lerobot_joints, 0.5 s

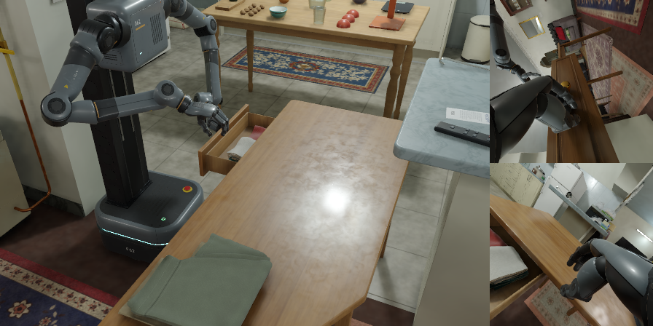R joints -9 60 -30 136 0 -45 54, 478 -190 831, 32 10 -94, 91 24 33, 40, tips 16 18 124, 26 75 125, 6 75 125, -15 75 121. L joints 13 58 -85 86 -119 -52 95, 364 148 625, 95 -7 -30, 1 98 -18, 12, tips 17 -32 124, 25 -61 125, 6 -61 124, -14 -61 121. Torso joints 591. Base. Camera 1103 -1449 1657, -31 76 -57, 93 37 -1
{"right_j1.pos": -9.0, "right_j2.pos": 59.9, "right_j3.pos": -30.4, "right_j4.pos": 135.6, "right_j5.pos": -0.4, "right_j6.pos": -45.0, "right_j7.pos": 54.2, "right_grip.pos": 42, "right_thumb_x.pos": 16.5, "right_thumb_y.pos": 18.4, "right_thumb_z.pos": 123.8, "right_index_x.pos": 26.1, "right_index_y.pos": 75.0, "right_index_z.pos": 124.8, "right_middle_x.pos": 5.6, "right_middle_y.pos": 74.8, "right_middle_z.pos": 124.9, "right_ring_x.pos": -15.1, "right_ring_y.pos": 74.9, "right_ring_z.pos": 121.1, "left_j1.pos": 13.5, "left_j2.pos": 58.4, "left_j3.pos": -84.6, "left_j4.pos": 86.2, "left_j5.pos": -119.5, "left_j6.pos": -52.3, "left_j7.pos": 95.0, "left_grip.pos": 13, "left_thumb_x.pos": 17.2, "left_thumb_y.pos": -32.4, "left_thumb_z.pos": 123.6, "left_index_x.pos": 24.8, "left_index_y.pos": -61.1, "left_index_z.pos": 125.0, "left_middle_x.pos": 5.6, "left_middle_y.pos": -60.7, "left_middle_z.pos": 124.4, "left_ring_x.pos": -13.8, "left_ring_y.pos": -60.8, "left_ring_z.pos": 120.9, "t1.pos": 591.0, "forward.pos": 0.0, "left.pos": 0.0, "turn_left.pos": 0.0}

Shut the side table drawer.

{"right_j1.pos": -8.9, "right_j2.pos": 59.8, "right_j3.pos": -30.4, "right_j4.pos": 135.5, "right_j5.pos": -0.3, "right_j6.pos": -45.0, "right_j7.pos": 54.1, "right_grip.pos": 42, "right_thumb_x.pos": 16.5, "right_thumb_y.pos": 18.2, "right_thumb_z.pos": 123.8, "right_index_x.pos": 26.6, "right_index_y.pos": 75.4, "right_index_z.pos": 124.8, "right_middle_x.pos": 5.6, "right_middle_y.pos": 74.9, "right_middle_z.pos": 124.8, "right_ring_x.pos": -14.6, "right_ring_y.pos": 75.0, "right_ring_z.pos": 121.1, "left_j1.pos": 18.0, "left_j2.pos": 56.3, "left_j3.pos": -83.7, "left_j4.pos": 82.6, "left_j5.pos": -118.9, "left_j6.pos": -48.9, "left_j7.pos": 99.0, "left_grip.pos": 13, "left_thumb_x.pos": 17.3, "left_thumb_y.pos": -32.2, "left_thumb_z.pos": 123.7, "left_index_x.pos": 24.8, "left_index_y.pos": -60.4, "left_index_z.pos": 124.4, "left_middle_x.pos": 5.6, "left_middle_y.pos": -60.6, "left_middle_z.pos": 125.2, "left_ring_x.pos": -13.8, "left_ring_y.pos": -62.7, "left_ring_z.pos": 121.6, "t1.pos": 591.0, "forward.pos": -0.2, "left.pos": 0.0, "turn_left.pos": 0.0}
